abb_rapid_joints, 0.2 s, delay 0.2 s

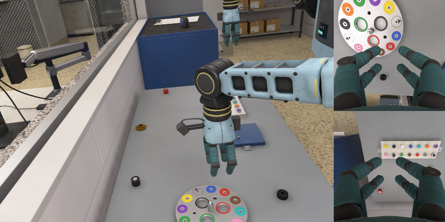R joints 19 126 -21 130 -61 70 112, 327 -378 238, 0 0 -100, 0 100 0, 22, tips 19 -20 131, 19 19 130, -19 19 130, -19 -19 130. L joints 88 57 -98 102 -93 80 -40, 474 256 110, -1 0 -100, 8 -100 0, 29, tips 19 23 131, 19 -22 131, -19 -22 131, -19 22 131. Torso joints 657. Base. Camera 540 767 531, 7 -88 -46, -99 -2 -11
T_ROB_R: MoveAbsJ [18.5,126.3,-21.0,129.5,-61.5,70.1,111.7], vmax, fine, tool0;
T_ROB_R: g_MoveTo 22.5;
T_ROB_R: Set_thumb [18.6,-20.1,130.6];
T_ROB_R: Set_index [18.6,18.6,130.0];
T_ROB_R: Set_middle [-18.6,18.6,130.0];
T_ROB_R: Set_ring [-18.6,-18.6,130.0];
T_ROB_L: MoveAbsJ [87.6,57.0,-98.1,102.0,-93.2,80.5,-40.0], vmax, fine, tool0;
T_ROB_L: g_MoveTo 28.6;
T_ROB_L: Set_thumb [18.6,22.6,130.9];
T_ROB_L: Set_index [18.6,-22.2,131.4];
T_ROB_L: Set_middle [-18.6,-22.2,131.4];
T_ROB_L: Set_ring [-18.6,22.3,131.3];
Set_torso [656.8];
Set_base [0.0,0.0,0.0];

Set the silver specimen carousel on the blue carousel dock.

T_ROB_R: g_MoveTo 30.3;
T_ROB_R: Set_thumb [18.6,-23.0,131.2];
T_ROB_R: Set_index [18.6,23.6,131.2];
T_ROB_R: Set_middle [-18.6,23.6,131.2];
T_ROB_R: Set_ring [-18.6,-23.6,131.2];
T_ROB_L: MoveAbsJ [83.3,59.8,-99.3,95.8,-94.9,75.1,-47.9], vmax, fine, tool0;
T_ROB_L: g_MoveTo 29.5;
T_ROB_L: Set_thumb [18.6,22.5,131.3];
T_ROB_L: Set_index [18.6,-22.9,131.5];
T_ROB_L: Set_middle [-18.6,-22.9,131.5];
T_ROB_L: Set_ring [-18.6,23.0,131.5];
Set_base [-0.1,0.0,0.0];
